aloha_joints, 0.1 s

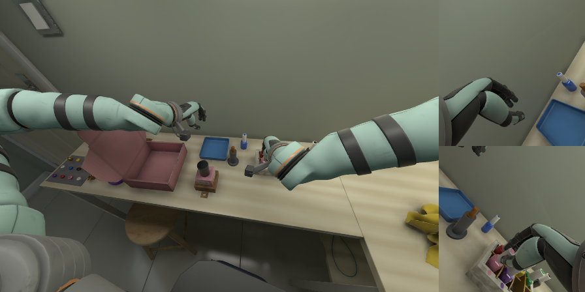R joints 126 38 -113 120 61 -75 142, 510 10 88, 24 6 -97, 95 20 25, 10, tips 13 27 105, 18 50 106, 4 51 105. L joints 103 94 -91 135 53 -58 98, 531 241 160, 34 -6 -94, -93 14 -34, 20, tips 13 -23 105, 18 -56 106, 3 -55 105. Torso joints 164. Base. Head 19 36. Camera 196 31 474, 60 27 -75, 32 -94 -8
[1.798, 1.645, -1.596, 2.349, 0.926, -1.009, 1.713, 0.25, 0.013, -0.023, 0.105, 0.018, -0.056, 0.106, 0.003, -0.055, 0.105, 2.198, 0.660, -1.970, 2.100, 1.058, -1.310, 2.482, 0.13, 0.013, 0.027, 0.105, 0.018, 0.050, 0.106, 0.004, 0.051, 0.105, 0.164, 0.000, 0.000, 0.000, 0.340, 0.630]

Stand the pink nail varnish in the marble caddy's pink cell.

[1.798, 1.645, -1.596, 2.349, 0.926, -1.009, 1.713, 0.25, 0.013, -0.022, 0.104, 0.018, -0.056, 0.106, 0.003, -0.056, 0.105, 2.197, 0.659, -1.970, 2.099, 1.057, -1.310, 2.483, 0.17, 0.013, 0.025, 0.105, 0.018, 0.052, 0.106, 0.004, 0.053, 0.105, 0.164, 0.000, 0.000, 0.000, 0.338, 0.628]
